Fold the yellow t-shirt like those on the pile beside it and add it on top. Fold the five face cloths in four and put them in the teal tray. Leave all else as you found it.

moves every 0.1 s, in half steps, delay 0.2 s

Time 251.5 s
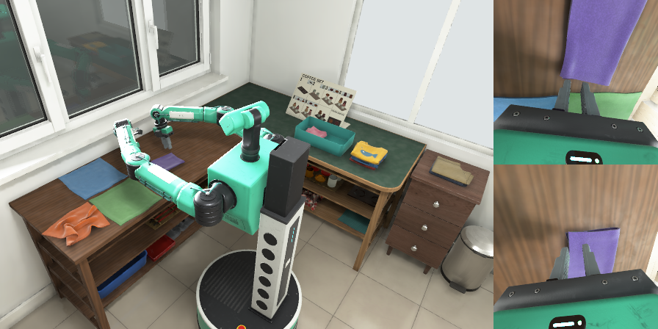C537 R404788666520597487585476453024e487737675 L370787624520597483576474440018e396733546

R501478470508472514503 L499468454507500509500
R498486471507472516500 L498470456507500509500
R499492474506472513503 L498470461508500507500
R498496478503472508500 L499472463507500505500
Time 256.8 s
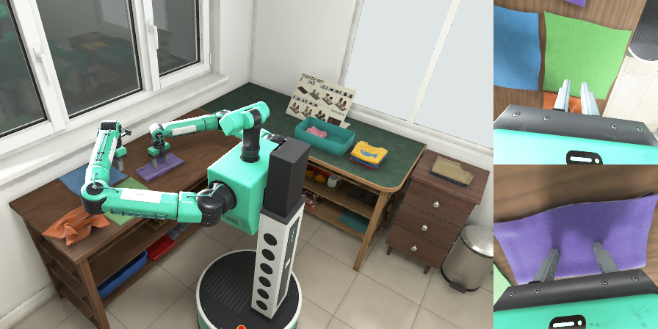C537 R398800638500600500566500575061e485743674 L366759577500600500578500438018e379720485

R501504498
R502508501
R502508501
R503508499
R503508499
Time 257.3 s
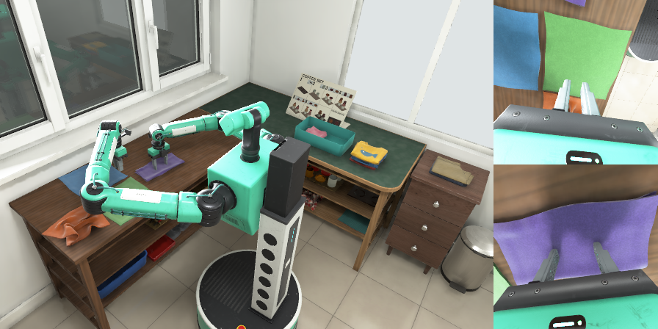C537 R398801638500600500566500575061e485743673 L366759577500600500578500438018e379720485

R502508501
hold
R503508499500500500495
hold
R502508501500500500495
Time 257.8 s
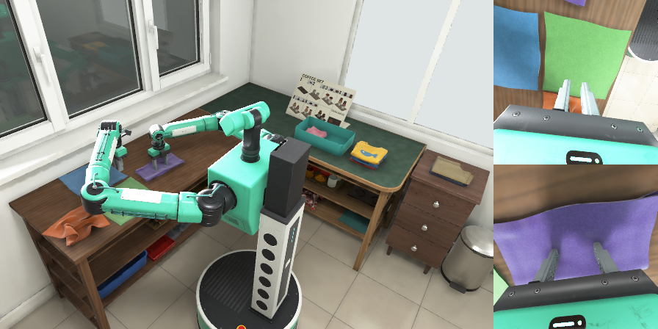C537 R398801638500600500566500575060e485744673 L366759577500600500578500438018e379720485

R502508501500500500497
hold
hold
R503508499500500500497
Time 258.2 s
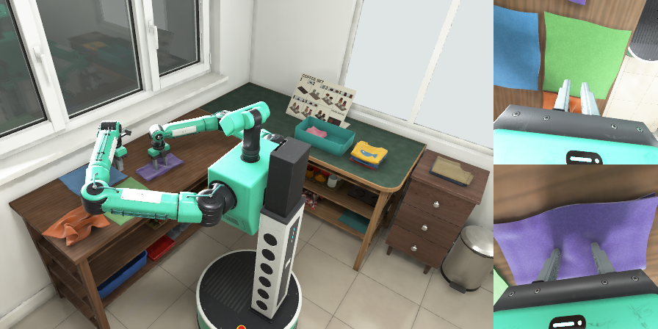C537 R398801638499600500566500575053e485744673 L366759577500600500578500438018e379720485

hold
hold
hold
R503508499499500497495
hold
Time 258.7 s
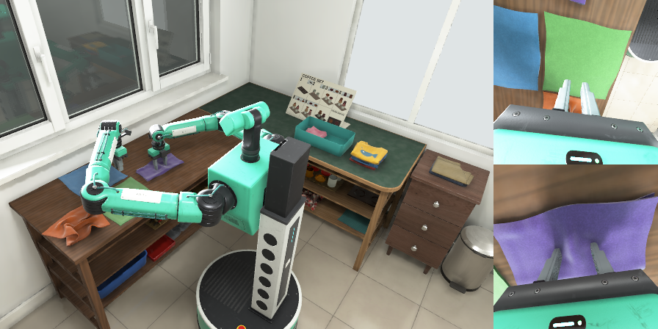C537 R398801638499600500566500575046e485744673 L366759577500600500578500438018e379720485

R503508499500500500497
hold
R504508501500500500497
hold
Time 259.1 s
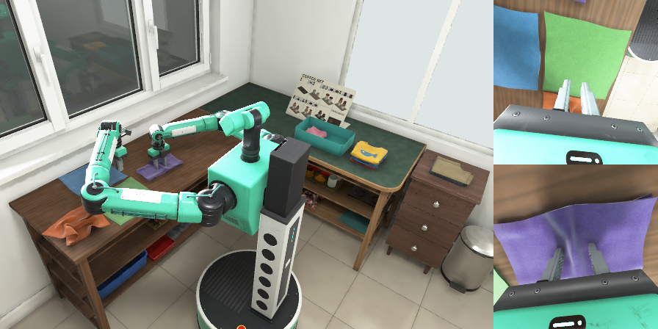C537 R397801638500600500566500575040e484743673 L366759577500600500578500438018e379720485

hold
hold
R503508499500500500495
hold
R503508499500500500497
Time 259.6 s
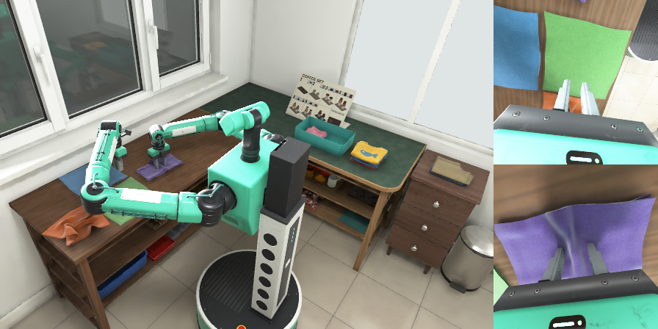C537 R397801638500600500566500575036e485744673 L366759577500600500578500438018e379720485

hold
R504508500500500500497
hold
hold
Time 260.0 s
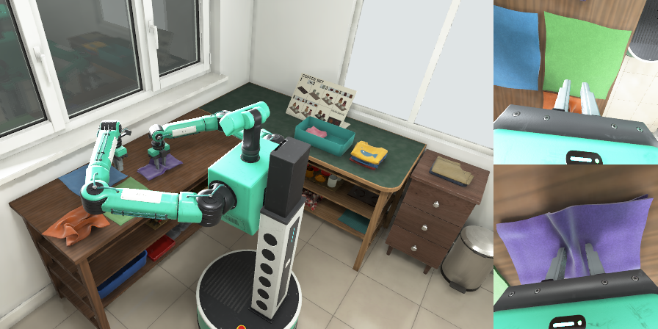C537 R398801638499600500566500575030e485743673 L366759577500600500578500438018e379720485

hold
R503508499499500497495
hold
R503510499500500500497
hold
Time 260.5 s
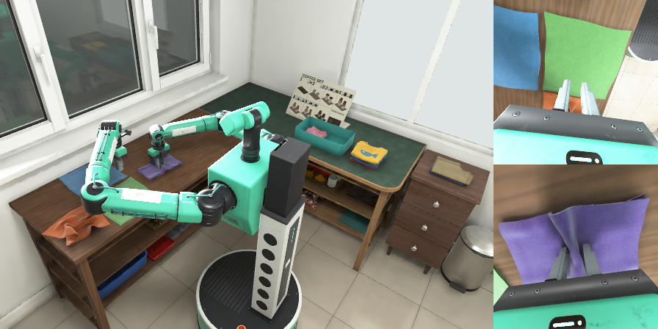C537 R398801638500600500566500575026e484743673 L366759577500600500578500438018e379720485

R504508500500500500497
hold
R502508501498500499497
hold
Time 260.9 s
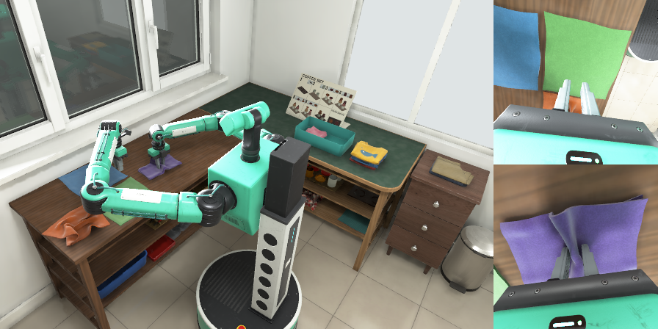C537 R398801638499600500566500575021e485743673 L366759577500600500578500438018e379720485

R504508500501500498497
hold
R503510499500500500497
hold
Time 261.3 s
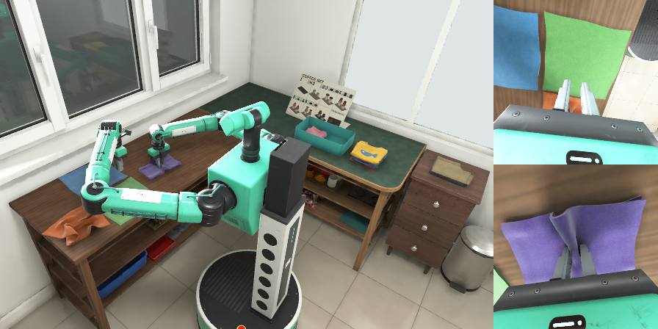C537 R398801638500600500566500575017e484743673 L366759577500600500578500438018e379720485

R503508499500500500495
hold
hold
hold
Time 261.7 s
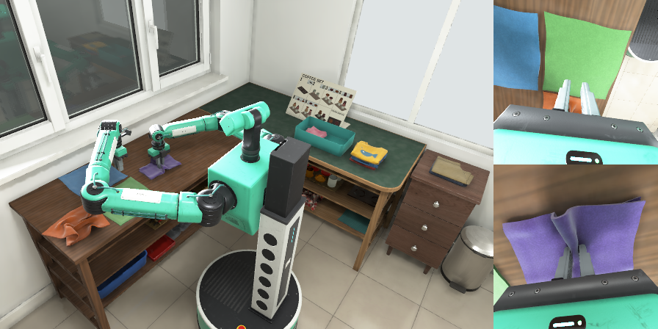C537 R398801638500600500566500575013e485743673 L366759577500600500578500438018e379720485

R503508499500500500495
hold
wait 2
R504508500498500499495
hold
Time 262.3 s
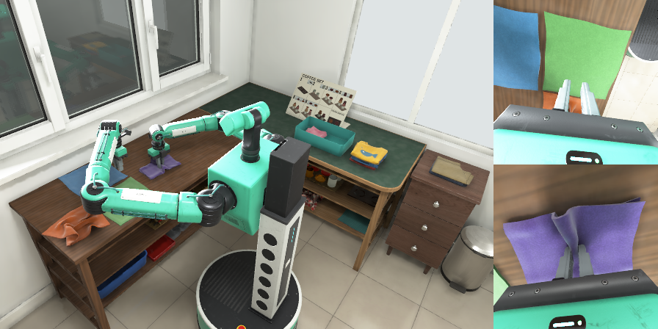C537 R397801638499600501566500575011e485743673 L366759577500600500578500438018e379720485

R503510499500500500495
R503508499501500498495
R503508499501500498495
hold
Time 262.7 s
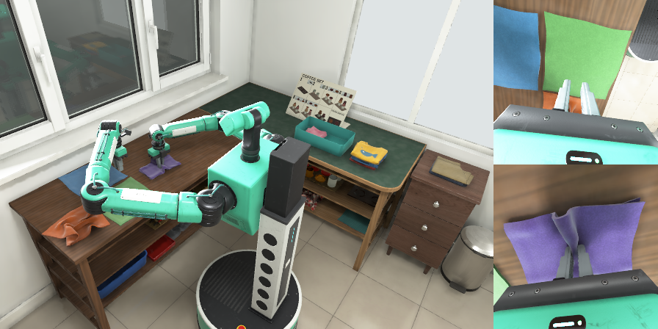C537 R398801638500600500567500575009e484743673 L366759577500600500578500438018e379720485

hold
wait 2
R503498499
R504484500498500499500
R504464500
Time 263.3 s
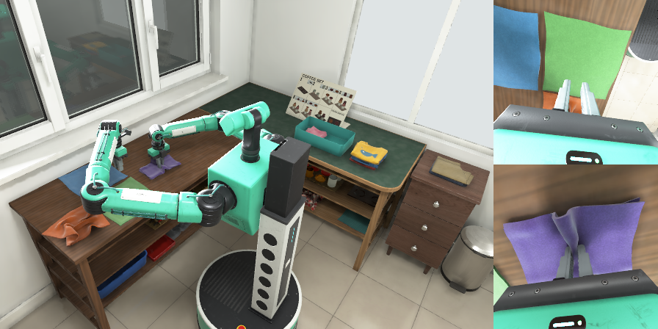C537 R398801638500600501567500575009e484743673 L366759577500600500578500438018e379720485

R503444499 L503498499
R503434499
R504432500
R506428500
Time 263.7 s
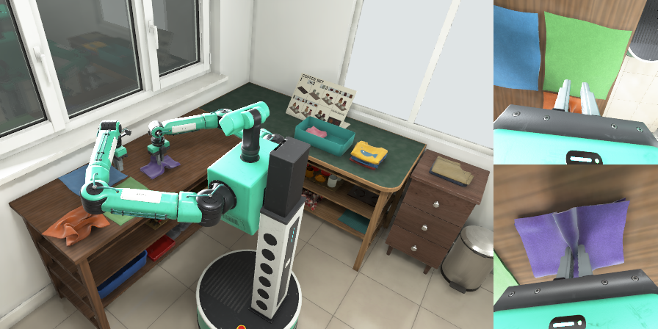C537 R398792638500600500567500575009e485738674 L366759577500600500578500438018e379720485

R510428502
R513432505
R517438507
R521448512500502500500
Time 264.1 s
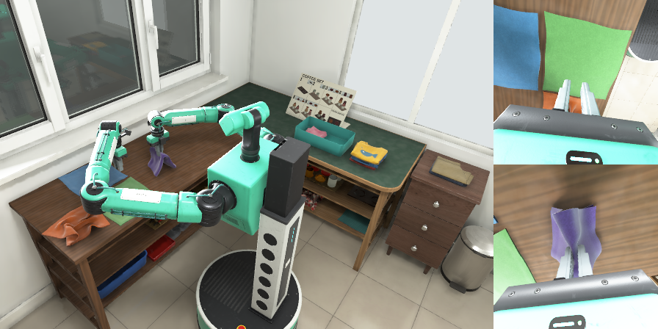C537 R399776638500600500567500575009e485731675 L366759577500600500578500438018e379720485

R527454519498506499500
R538462528498508499500
R546464535500506500500
R552468544500506500500
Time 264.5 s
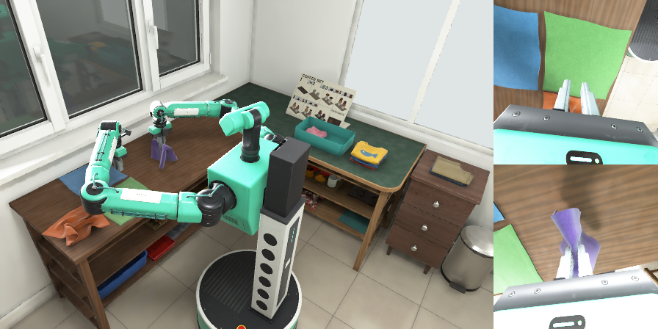C537 R404767642500600499569500573009e491727678 L366759577500600500578500438018e379720485

R555472547500508500500
R555476547500508500500
R553480545501508498500
R552482542501510498500
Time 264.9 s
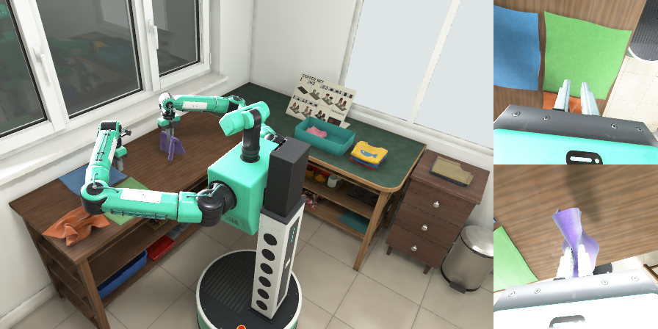C537 R416760653499600499572501569009e502725685 L366759577500600500578500438018e379720485

R549484541500512500500e550484520
R549484541500512500500e555470517
R551486539500512500500e556478516
R552488542500510500500 Le500496504
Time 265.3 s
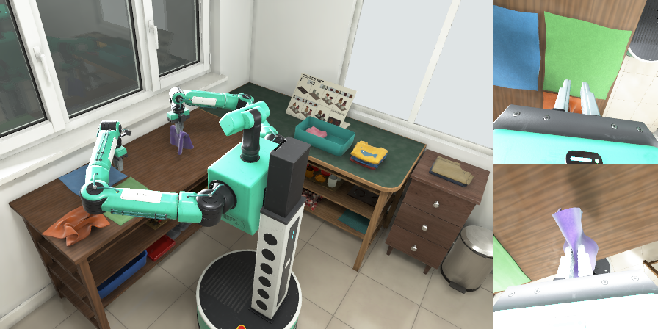C537 R427756662500600499577501563009e515721689 L366759577500600500578500438018e379720485

R550488541500510500500
R550490541501512498500
R552492542501512498500
R549494541500510500500
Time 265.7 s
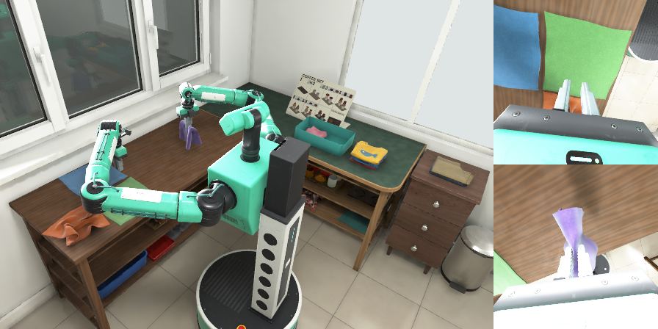C537 R436755670499600499581501558009e527720692 L366759577500600500578500438018e379719485

R544494536500510500500
R535496527500508500500
R524496516500506500500
R512498507
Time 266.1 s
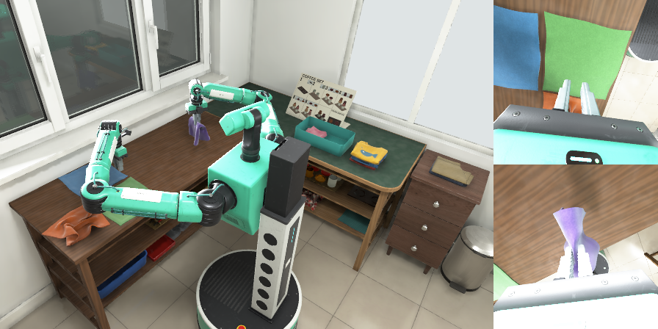C537 R447754679499600499585501552009e537722694 L366759577500600500578500438018e379719485

hold
R501498498501502498500
R501498498
hold
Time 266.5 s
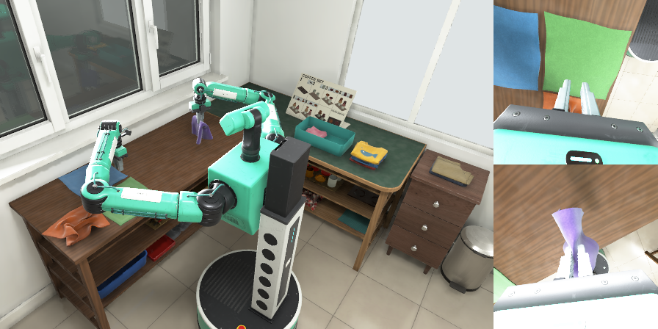C537 R448754680500600499586500551009e538722694 L366759577500600500578500438018e379719485

hold
hold
hold
hold
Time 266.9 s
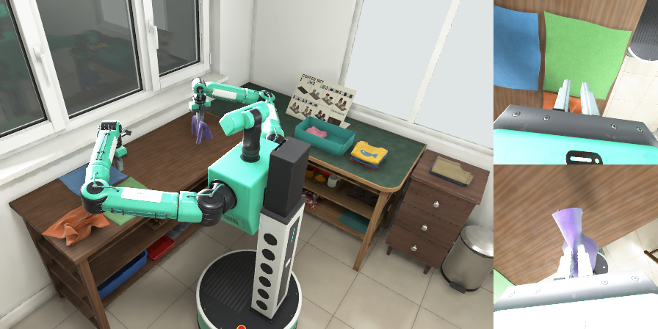C537 R448754680500600499586500551009e538722694 L366759577500600500578500438018e379719485

hold
hold
hold
hold
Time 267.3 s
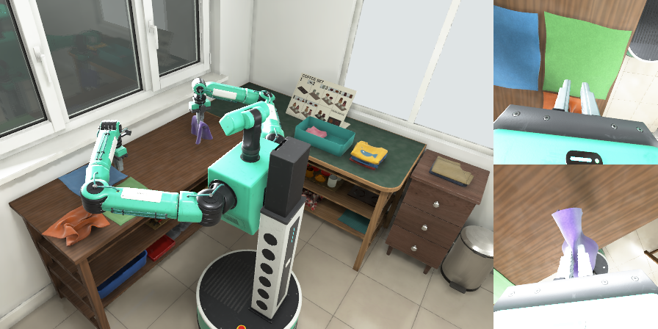C537 R448754680500600499586500551009e538722694 L366759577500600500578500438018e379719485

hold
hold
hold
hold
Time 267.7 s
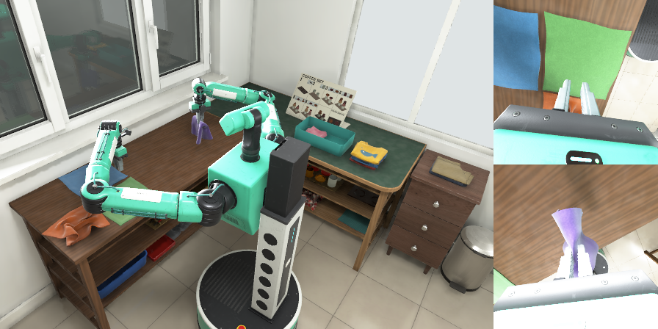C537 R448754680500600499586500551009e538722694 L366759577500600500578500438018e379719485

hold
hold
R512498507500504500500
R525496518500508500500
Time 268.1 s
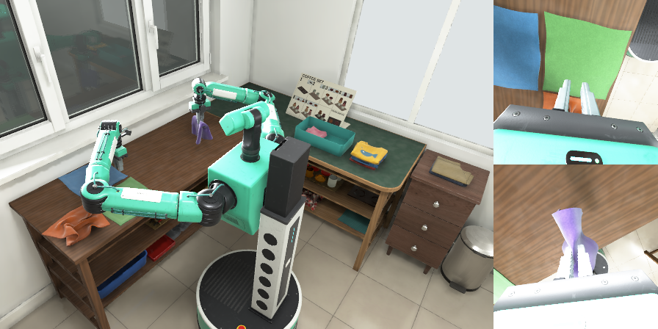C537 R448754680500600499586500551009e538722694 L366759577500600500578500438018e379719485

R541496531499512502500
R555496541500514500500
R563496546500516500500
R567496548500516500500
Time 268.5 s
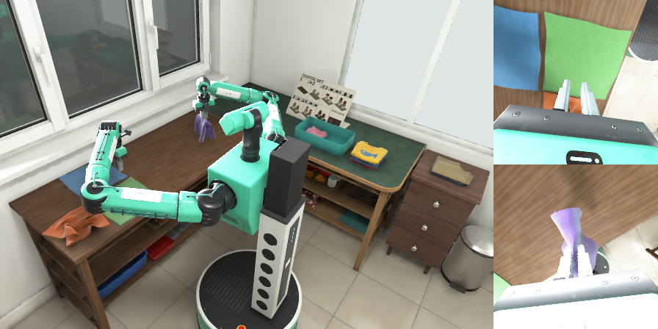C537 R456753687500600499590501544009e547723694 L366759577500600500578500438018e379719485

R570496547501516498500
R570496545503516499500
R569496542502518501500
R570496540500518500500
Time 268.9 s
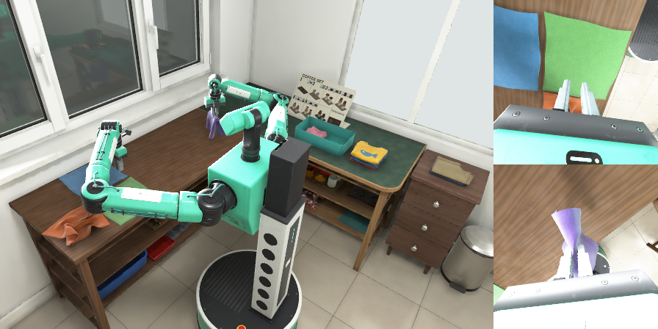C537 R471753698500600500594500534009e561725693 L366759577500600500578500438018e379719485

R571496539500516500500
R570498536500516500500
R570498534501518498500
R570496534501518498500
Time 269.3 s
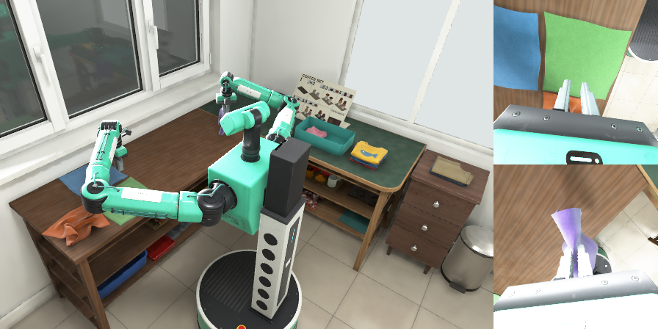C537 R486753707499600499598501522009e575727691 L366759577500600500578500438018e379719485

R570494534500516500500
R571496532500516500500
R572498530500518500500
R571498528503518499500
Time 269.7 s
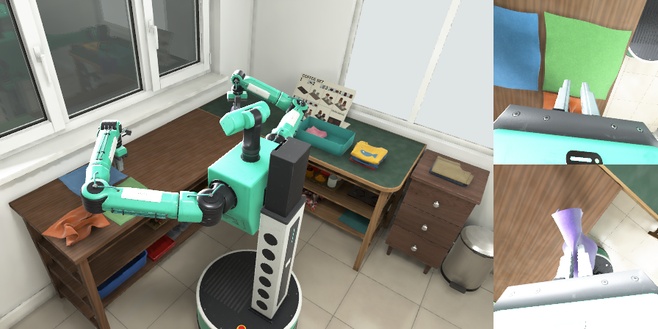C537 R502752715499600499599501510009e586729686 L366759577500600500578500438018e379719485

R570496525503516499500
R570496525500516500500
R572498524499516497500
R573498522500516496500
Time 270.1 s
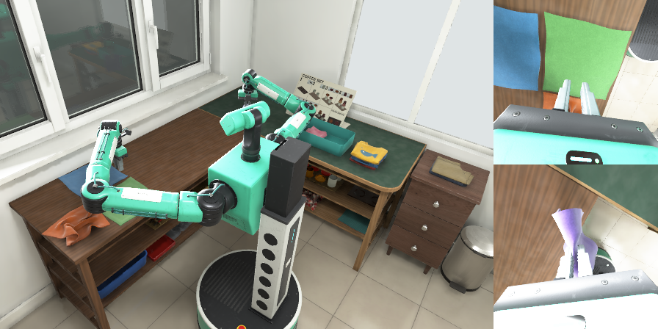C537 R517752721499600500600501498009e596731681 L366759577500600500578500438018e379719485

R574498520498514493500
R576498519498514493500
R580498516500514494500
R581496512500514494500
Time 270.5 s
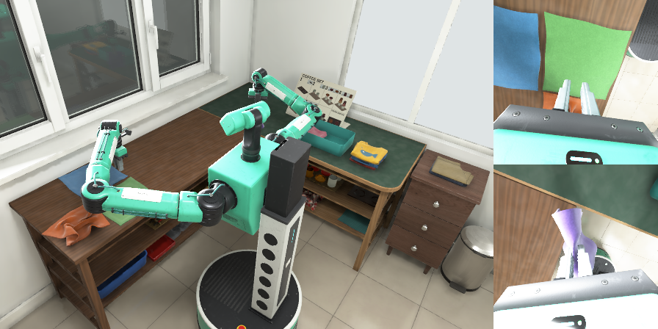C537 R533753726503600499599497488009e603732677 L366759577500600500578500438018e379719485

R581496512498514493500
R582498511498514493500e532488474 Le500500506
R583498509500514494500e532482472
R584496505500514494500e534486468
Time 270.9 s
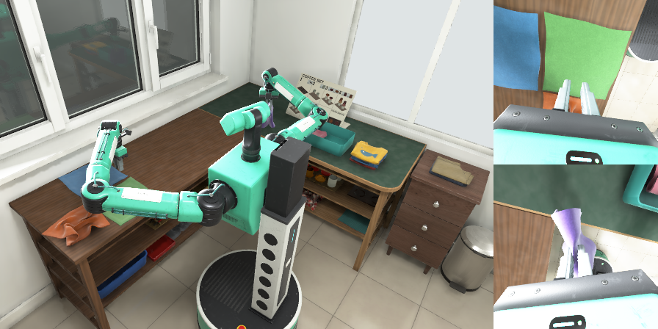C537 R553753730508600497597492477008e611731671 L366759577500600500578500438018e379719485

R585496503498514495500e532482467
R585500503498514495500e530472469
R585498503498514493500e528464466
R584498501500514494500e527456465
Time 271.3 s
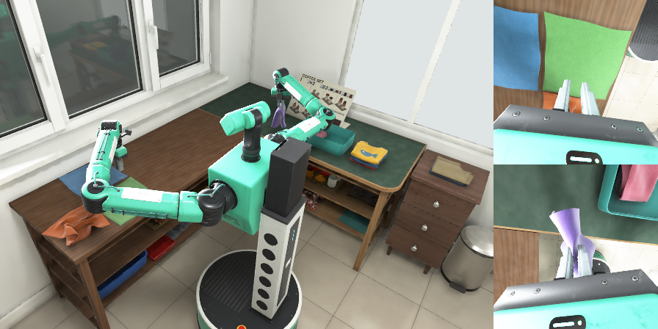C537 R569753731511599495594488469008e619727663 L366759577500600500578500438018e379719485

R583498496500512494500e526452461
R583496496500514494500e522446461
R583498496500514496500e517444462
R581498495498514495500e509440465
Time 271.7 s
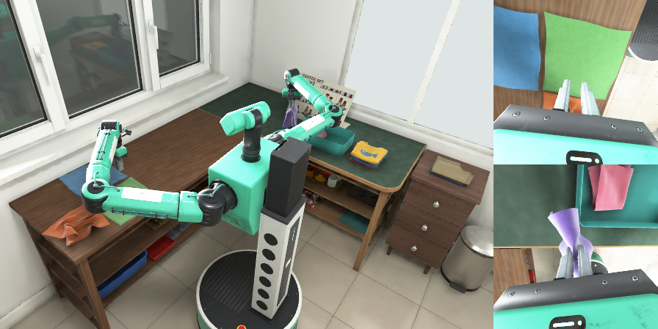C537 R588753731514599493590484460008e625716654 L366759577500600500578500438018e379719485

R580498493498514493500e504438469
R579498490498512493500e498438471
R582498489497510490500
R583498490496510488500
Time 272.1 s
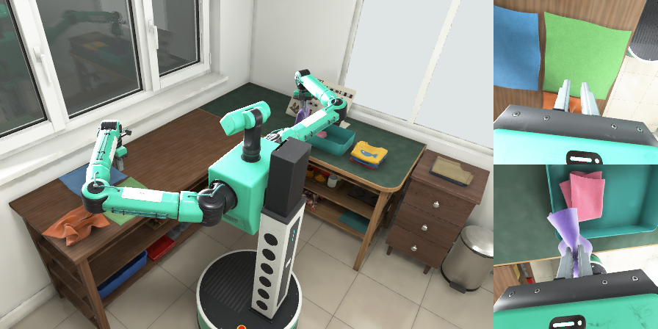C537 R608754730518598489585479452008e626703647 L366759577500600500578500438018e379719485

R586502489494508487500
R588502485492508488500
R585502482492508488500
R583504481492508486500
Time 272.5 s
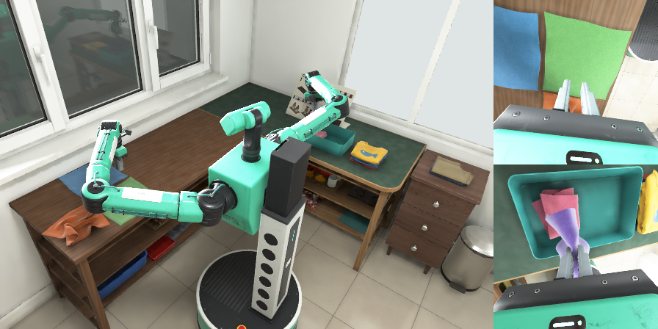C537 R624754728524596484581471448008e626699644 L366759577500600500578500438018e379719485

R580506476492506486500
R578508471492506486500e506500491
R572510464491506484500
R565514461489504483500
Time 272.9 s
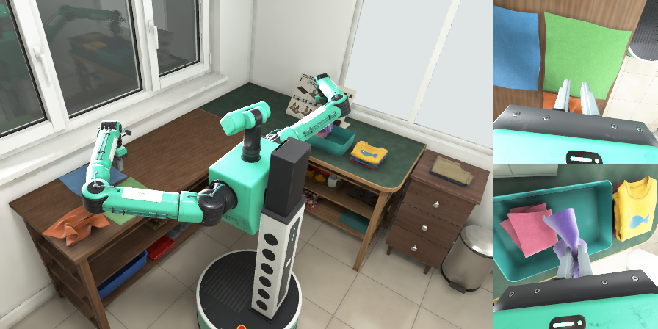C537 R642756723532592477575461447008e627698642 L366759577500600500578500438018e379719485

R559520459488502482500
R552526460488502482500
R538522468491502486500
R526514478493500491500
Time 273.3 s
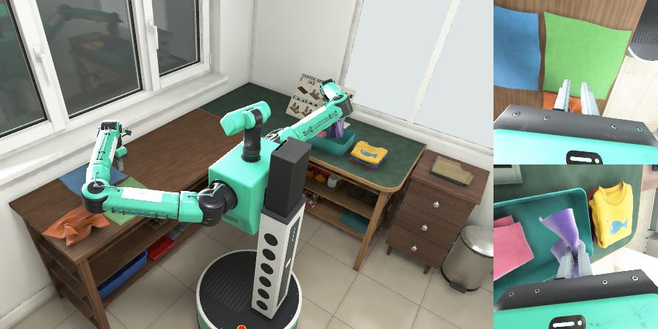C537 R656762714543584468567446449008e628697640 L366759577500600500578500438018e379719485

R513506488
hold
hold
hold
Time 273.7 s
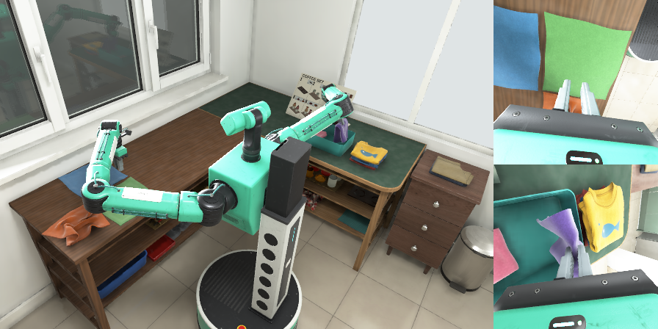C537 R658764713545582466566443451008e628696640 L366759577500600500578500438018e379719485

R500496496499500497500
hold
R501498498
R501498498
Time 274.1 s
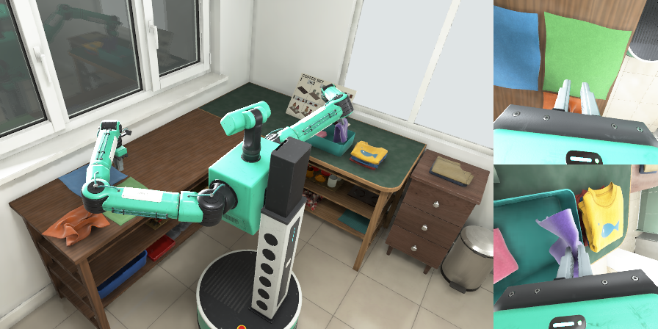C537 R658764712546582466566443451008e628696640 L366759577500600500578500438018e379719485

hold
hold
hold
hold
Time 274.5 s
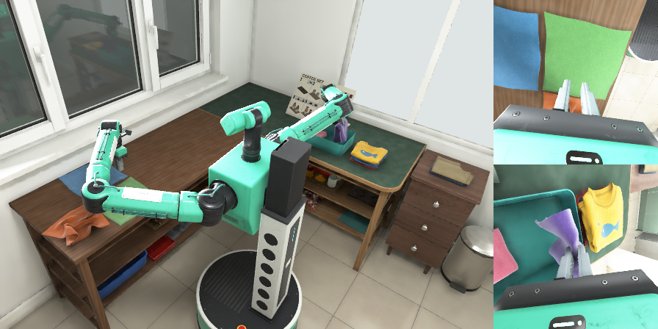C537 R658764712546582466566443451008e628696640 L366759577500600500578500438018e379719485

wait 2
R501504496
R504510495
R507518492e505512498
R511522489
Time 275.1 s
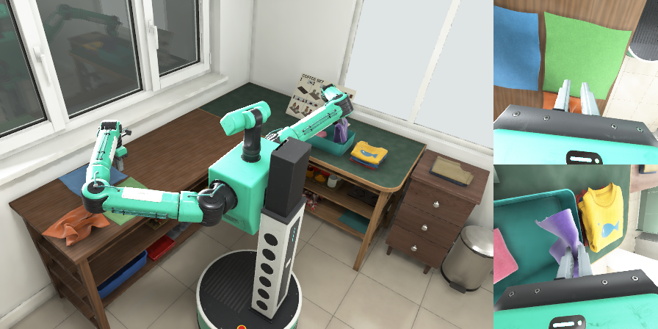C537 R658764712546582466566443451008e628697640 L366759577500600500578500438018e379719485

R514524486498498499500
R517522485
R520520482
R524518477
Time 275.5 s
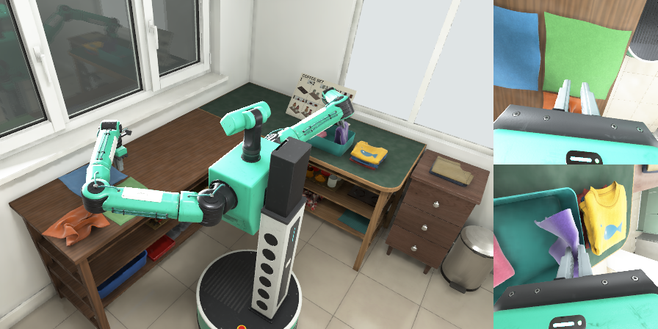C537 R660770710546582466566443452008e629699639 L366759577500600500578500438018e379719485

R526516478
R523516481
R513520490
R501522498
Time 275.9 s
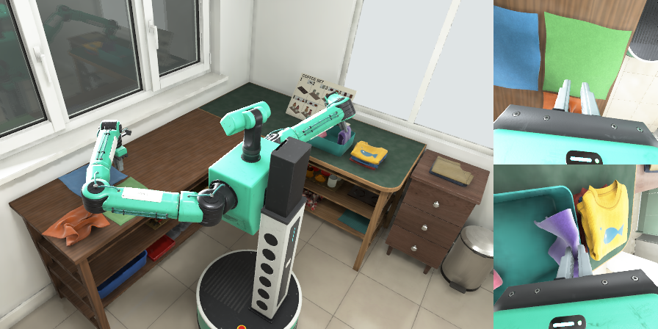C537 R665774706546582466566442452008e631699636 L366759577500600500578500438018e379719485

R489516506499500497500
R480508514e496512516
R474502518
R471502519
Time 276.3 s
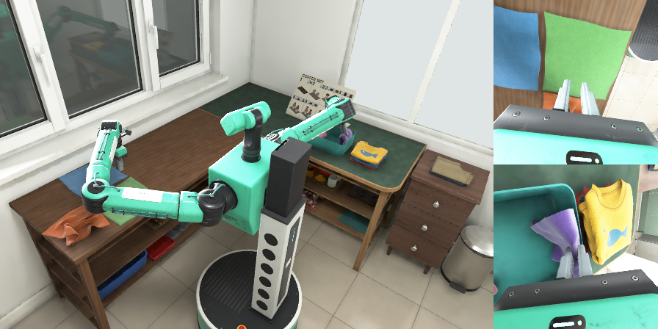C537 R665779707547581466566442452008e630702639 L366759577500600500578500438018e379719485

R474504518
R474506518
R474508516
R477510515
